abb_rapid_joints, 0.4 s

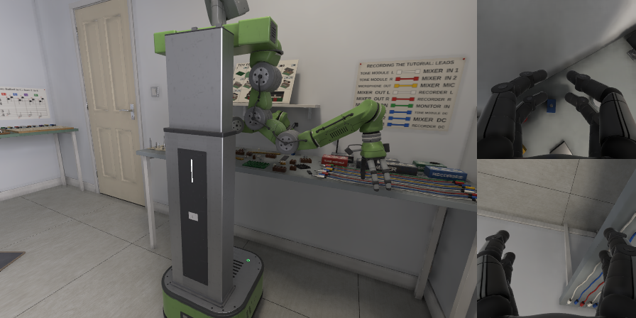R joints 92 -8 53 77 124 143 19, 64 -649 841, -1 -20 -98, 98 21 -5, 126, tips 18 -74 147, 18 74 147, -18 74 147, -18 -74 147. L joints -42 31 20 53 153 74 -100, 627 -257 841, 56 -36 -75, -54 -84 0, 25, tips 18 21 147, 18 -21 147, -18 -21 146, -18 21 146. Torso joints 629. Base. Camera -852 -524 1107, 88 41 -24, 43 -90 2
T_ROB_R: MoveAbsJ [92.3,-8.0,53.3,77.0,124.0,143.0,19.2], vmax, fine, tool0;
T_ROB_R: g_MoveTo 126.1;
T_ROB_R: Set_thumb [18.4,-73.8,146.7];
T_ROB_R: Set_index [18.4,73.7,146.7];
T_ROB_R: Set_middle [-18.4,73.7,146.7];
T_ROB_R: Set_ring [-18.4,-73.7,146.7];
T_ROB_L: MoveAbsJ [-41.8,30.8,20.2,52.7,152.6,73.8,-100.4], vmax, fine, tool0;
T_ROB_L: g_MoveTo 25.4;
T_ROB_L: Set_thumb [18.4,20.7,146.7];
T_ROB_L: Set_index [18.4,-20.7,146.8];
T_ROB_L: Set_middle [-18.4,-21.0,146.3];
T_ROB_L: Set_ring [-18.4,20.9,146.4];
Set_torso [628.8];
Set_base [0.0,0.0,0.0];

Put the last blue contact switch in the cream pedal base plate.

T_ROB_R: MoveAbsJ [92.4,-8.1,53.4,77.0,124.0,143.0,19.1], vmax, fine, tool0;
T_ROB_R: Set_index [18.4,73.6,146.7];
T_ROB_R: Set_middle [-18.4,73.6,146.7];
T_ROB_R: Set_ring [-18.4,-73.6,146.7];
T_ROB_L: MoveAbsJ [-41.5,28.9,21.4,54.4,152.5,75.0,-101.2], vmax, fine, tool0;
T_ROB_L: g_MoveTo 25.3;
T_ROB_L: Set_thumb [18.4,21.5,146.9];
T_ROB_L: Set_index [18.4,-21.0,146.1];
T_ROB_L: Set_middle [-18.4,-20.9,146.4];
T_ROB_L: Set_ring [-18.4,20.8,146.5];
Set_base [-0.1,0.2,0.0];
